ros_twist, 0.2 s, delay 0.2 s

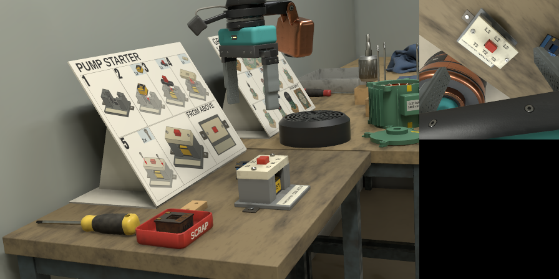R 711 10 938, 0 0 -100, 67 -75 0, 110. Camera 544 1021 1090, 23 -95 -21, -97 -22 -9

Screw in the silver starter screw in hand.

finished: true
